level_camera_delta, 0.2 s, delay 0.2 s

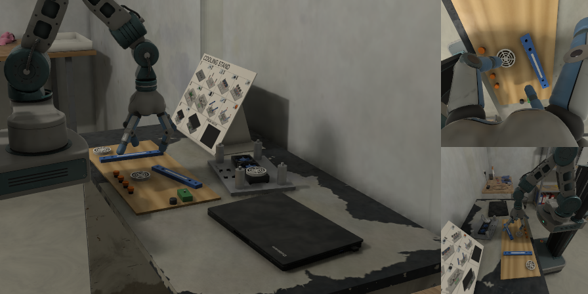R -202 527 1600, 1 100 0, 86 0 -50, 74, tips 0 -46 157, 124 0 138, 0 46 157, -124 0 138. Base. Camera 641, 0 32 95, 100 -1 0

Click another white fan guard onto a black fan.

R473500502500507501499t500499500i500500500m500500500r500500500 B500500500
